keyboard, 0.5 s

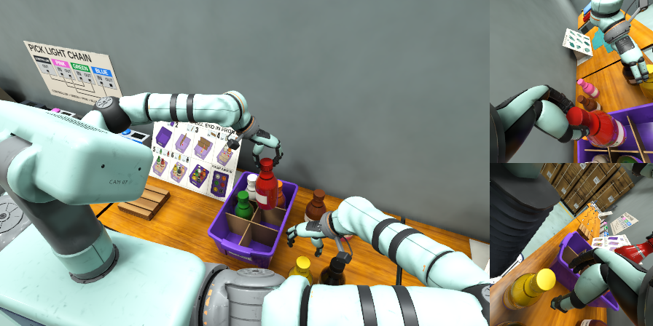R 137 660 420, 0 100 1, -88 -1 48, 58, tips 13 4 105, 18 74 105, 3 74 105. L 48 514 601, 0 100 1, -99 0 -11, 29, tips 16 -15 105, 16 -57 105, 4 -55 105. Base. Camera 854, -2 65 76, 100 3 0

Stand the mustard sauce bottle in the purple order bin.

R> a1 f1 s22 q3 L> d8 f19 x15 thumb -2 0 0
